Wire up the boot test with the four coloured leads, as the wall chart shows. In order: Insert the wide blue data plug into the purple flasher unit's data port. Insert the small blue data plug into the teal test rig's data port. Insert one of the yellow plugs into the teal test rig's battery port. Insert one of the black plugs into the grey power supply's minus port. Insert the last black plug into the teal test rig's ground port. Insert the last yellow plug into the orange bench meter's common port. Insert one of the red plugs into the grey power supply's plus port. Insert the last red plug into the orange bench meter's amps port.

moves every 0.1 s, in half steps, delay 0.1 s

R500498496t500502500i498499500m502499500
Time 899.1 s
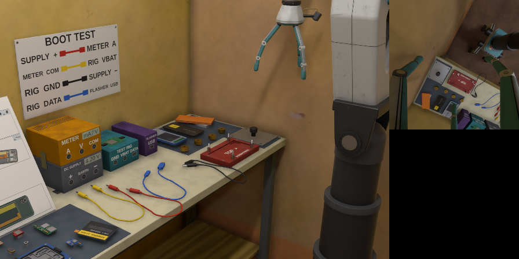C521 R573584628500600500439500421175t500404700i583548700m417548700e627445600

Rt500505500i495497501m505497501
Rt500523506i479488506m521488506
Rt500524506i479488506m521488506
Rt500524505i479488505m521488505
Rt500524503i479488503m521488503
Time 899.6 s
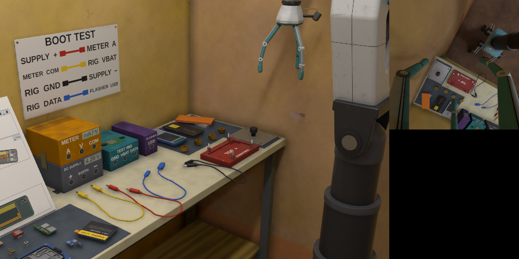C521 R573584628500600500439500421140t500424705i566538704m434538704e627445600

Rt500524502i479488502m521488502
Rt500524500i479488500m521488500
Rt500524499i480489499m520489499
Rt500524497i484491498m516491498
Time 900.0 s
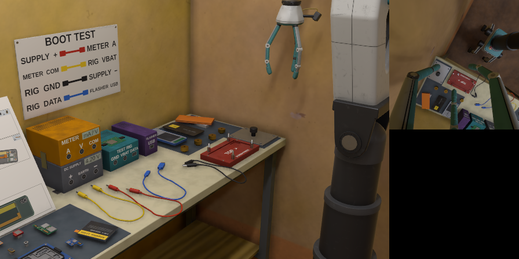C521 R573584628500600500439500421081t500454707i541524707m459524707e627445600

Rt500524496i488493497m512493497
Rt500523495i492495497m508495497
Rt500523494i493496497m507496497
Rt500522492i493496496m507496496
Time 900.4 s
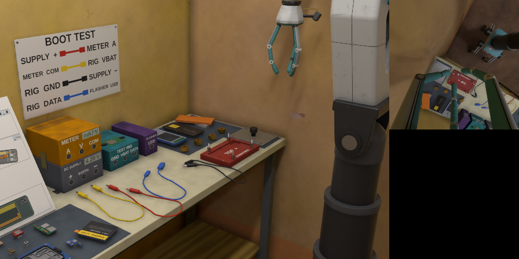C521 R573584628500600500439500421033t500485703i523513704m477514704e627445600

Rt500522491i494496496m506496496
Rt500521490
Rt500520489
R502496496t500519488
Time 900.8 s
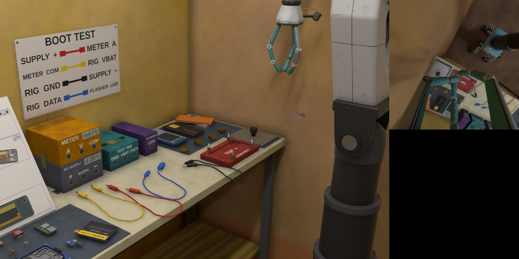C521 R573584628500600500439500421020t500514692i516509700m484509700e627445600

R502494494t500518487
Rt500517486
Rt500516485
Rt500512487
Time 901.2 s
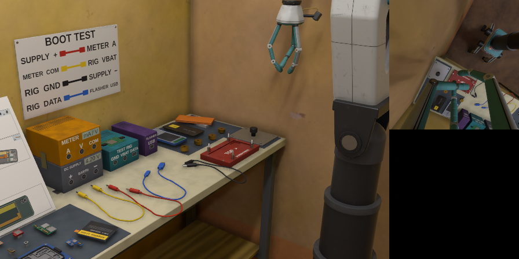C521 R573584628500600500439500421036t500538676i515508699m485508699e627445600

Rt500508489
Rt500505490
Rt500503491 B500501500
B500508500
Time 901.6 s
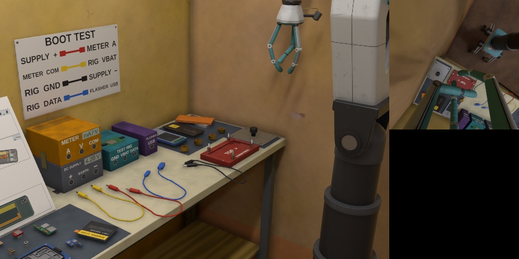C521 R573584628500600500439500421045t500551660i515508699m485508699e627445600

Rt500501498 B500521500
B500537500
B501550500
B501558500
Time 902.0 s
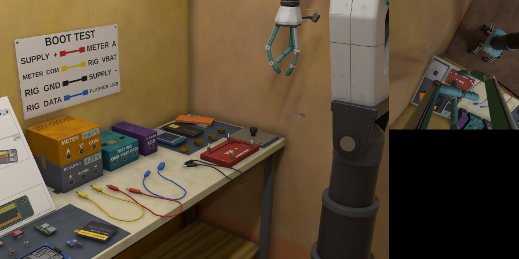C521 R570585624499600499439499421046t500553654i515508699m485508699e622444593

B501561500
B500559500
B501551500
B501540501
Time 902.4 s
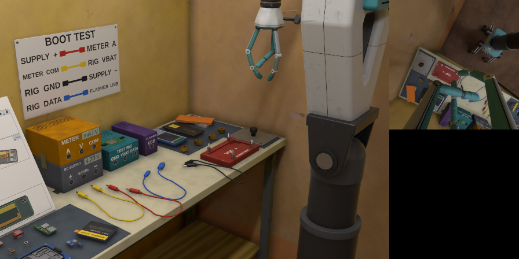C521 R552583600501600500439501421046t500553654i515508699m485508699e605443573

B500527501
B500512500
hold
hold
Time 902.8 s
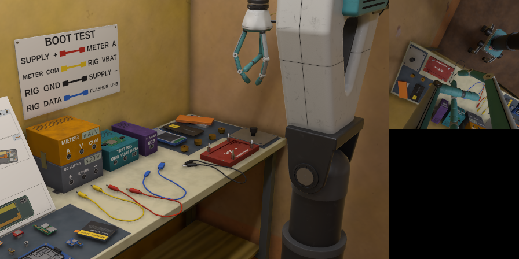C521 R543583590501600500439500421046t500553654i515508699m485508699e600446564

hold
hold
hold
hold
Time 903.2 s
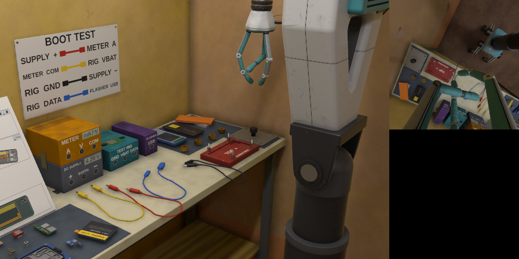C521 R546585594500600499439499421046t500553654i515508699m485508699e600445565

hold
hold
hold
hold
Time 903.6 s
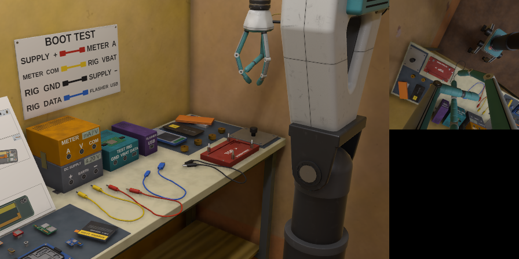C521 R544584591500600500439500421046t500553654i515508699m485508699e598445564

hold
hold
hold
R500498498500502502500
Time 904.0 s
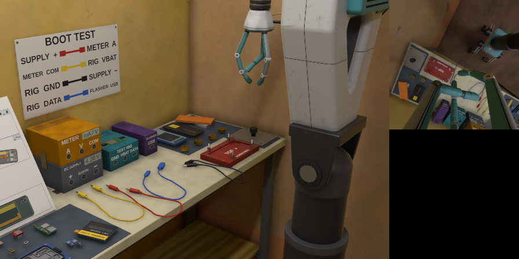C521 R545584592500600500439500421046t500553654i515508699m485508699e599445564

R498498500500504506500
R498498502501506510500
R496498506501510516500
R497498510501512522500
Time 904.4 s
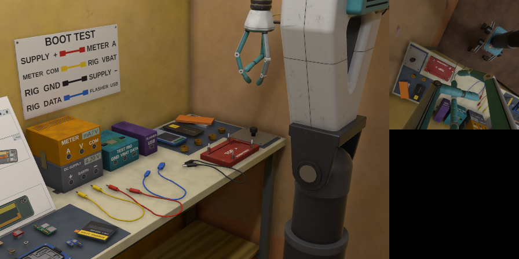C521 R544584592497600500438498422046t500553654i515508699m485508699e601445564

R493500514499516526500e571532508
R489502515500520532500e579540508
R483504517500524536500
R477504517500526542500
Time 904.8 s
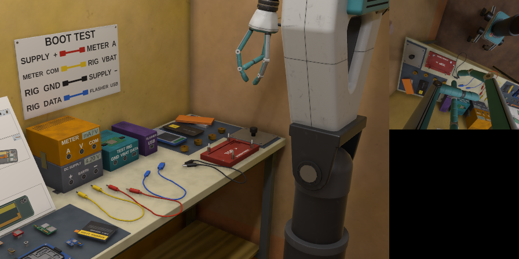C521 R542584595483599500432488428046t500553654i515508699m485508699e611449565

R471504516498526544500
R465506514499528548500
R454508510497530550500
R442510507495530552500
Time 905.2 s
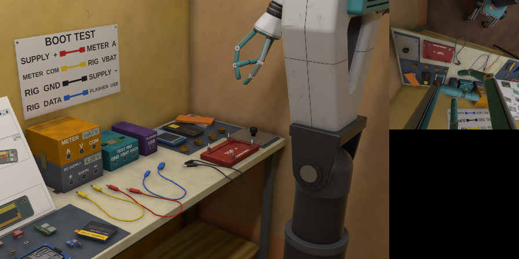C521 R536585599459591504427470439046t500553654i515508699m485508699e628460566

R432510502493530552500
R420510494493530552500
R407508485491530551500
R393506476489528551500
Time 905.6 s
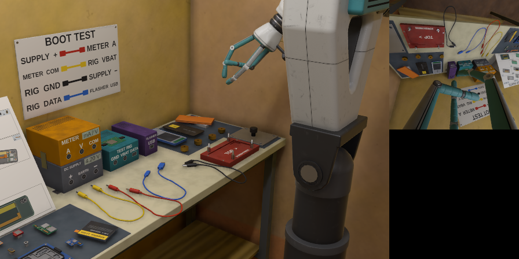C521 R524586601434575510430445454046t500553654i515508699m485508699e641481568

R382502466486526547500
R372502457482528545500
R369506455474530539500e462652532
R373516455464536532500e442642531
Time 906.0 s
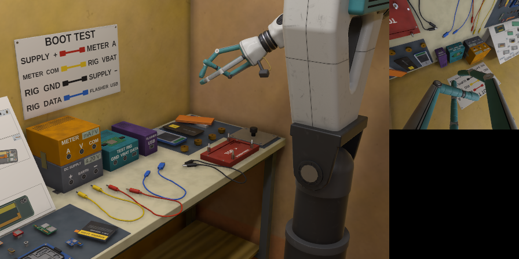C521 R504586597418555517443424470046t500553654i515508699m485508699e643505573

R379526452457538524500e420620534
R385542444453538515500e402604535
R399554439454536506500e398578533
R412560431458532498500e391564530
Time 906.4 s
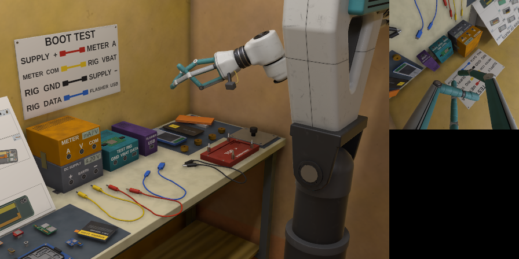C521 R484590590414546523453412501046t500553654i515508699m485508699e630528578

R424562426462528492500e387544528
R436566423467524484500e387528526
R450566425473520479500e389512524
R466566432479518475500e393500520
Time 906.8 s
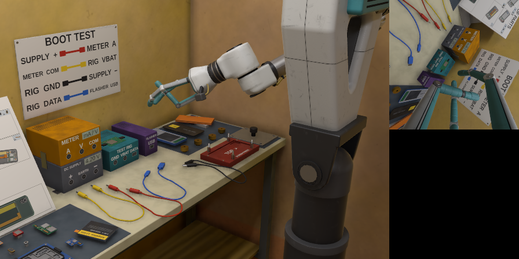C521 R470602578420554526453417530046t500553654i515508699m485508699e610538583

R483564441485518473500e401488517
R495558452490518470500e405482513
R504552462496516470500e412476511
R511542471501514472500e422472508
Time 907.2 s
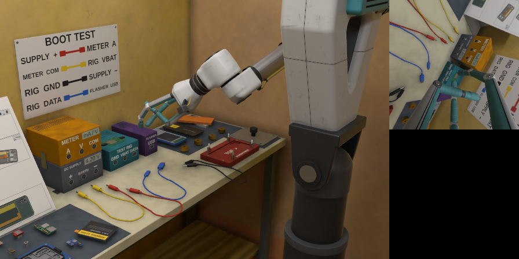C521 R466615568432568527446429544046t500553654i515508699m485508699e592537586

R515534479503512476500e432470506
R517526487505512480500e446472505
R518520493505510482500e454474502
R514514497505508486500e466478502
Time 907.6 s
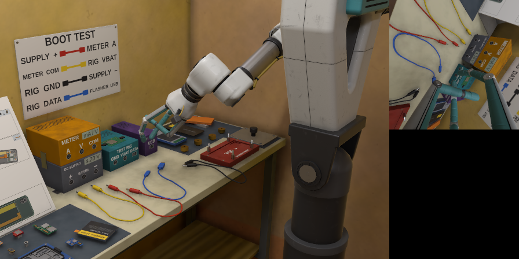C521 R469622565445577532439437548046t500553654i515508699m485508699e579533587

R510508499503504490500e480484501
R506504498504502494500e488490501
hold
R502498498
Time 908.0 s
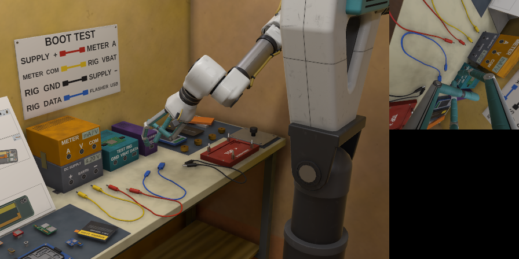C521 R471625565451580536437440549046t500553654i515508699m485508699e573530587

hold
hold
R500496500500506500500
R500494504502512500500
R499492512504522502500
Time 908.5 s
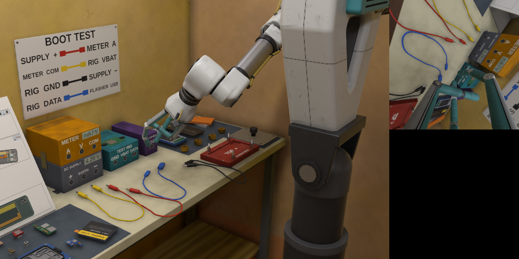C521 R472625565452580537437440549046t500553654i515508699m485508699e573530587

R499490520506530502500
R498492530508536504500
R498498536508540504500
R498510536510542503500e461522486
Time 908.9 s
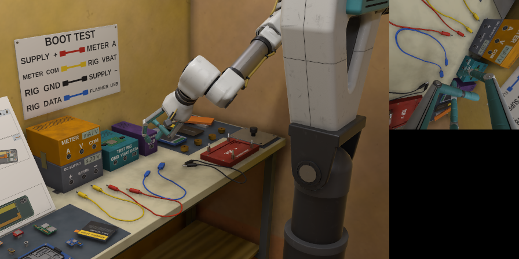C521 R472624569458578546446438556046t500553654i515508699m485508699e569532586

R498520534510542503500e457528482
R497530526510542503500e451534477
R497538520510542503500e448542471
R497542516510544503500
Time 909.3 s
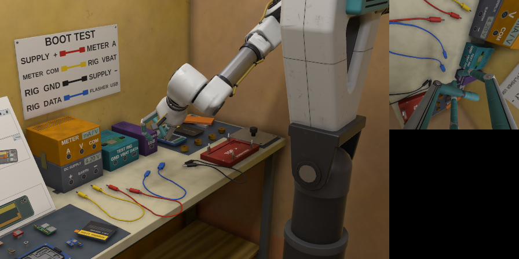C521 R472627577469575559462434564046t500553654i515508699m485508699e561537583

R495544514510544503500
R495544512508542504500
R495544514508542504500
R497546514508542504500e452544456
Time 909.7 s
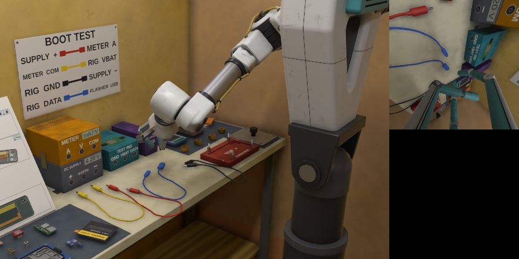C521 R472634581485571569481429568046t500553654i515508699m485508699e552546577

R495544514510542503500
R495540512510540503500
R497536510508538504500
R496524508506530504500
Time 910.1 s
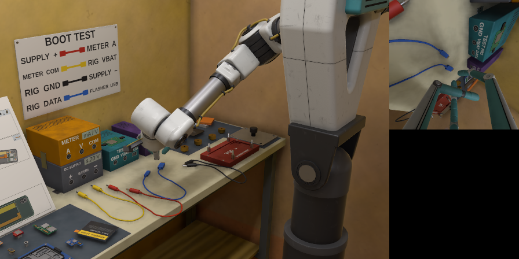C521 R473642584502567574499426567046t500553654i515508699m485508699e543553569

R500516504504522502500
R500506500
hold
R500498498
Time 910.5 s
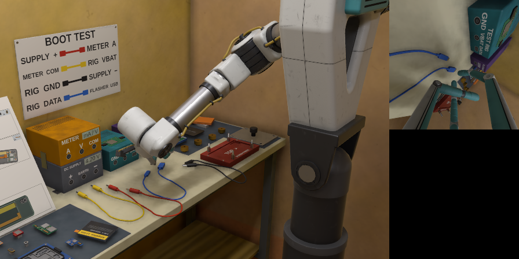C521 R473646585512565575510424564046t500553654i515508699m485508699e539558563

hold
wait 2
R500502500
R500508504
R501520512
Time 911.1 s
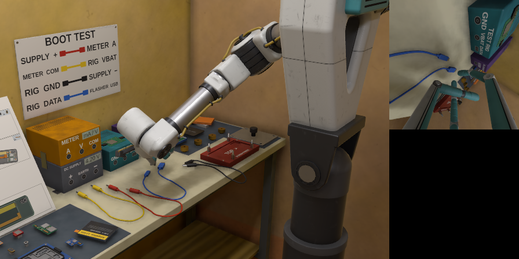C521 R473646586512565575510424564046t500553654i515508699m485508699e539558563

R501530516502502500500
R503540516e493514486
R503542510
R502534504
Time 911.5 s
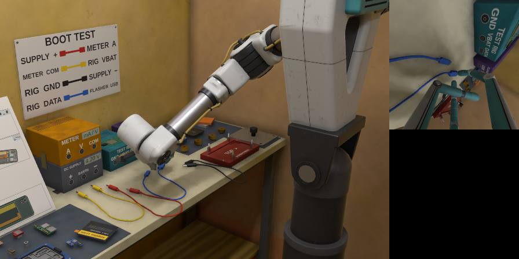C521 R473652588513564576511423563046t500553654i515508699m485508699e538560561

R500524500
hold
R500504498
Rm501499500
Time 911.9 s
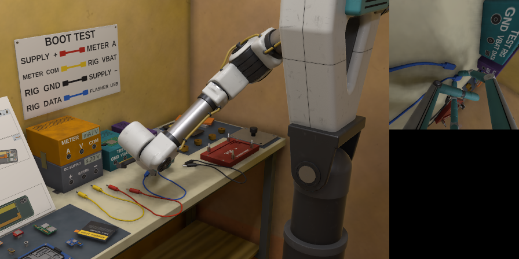C521 R473656589513564576511423563047t500553654i515510699m484510699e538562559

Ri501498501m501498500
Ri502496501m502496500
Ri502495501m502495500
Ri483487493m518487493
Ri483487493
Rm514489494
Ri486490494
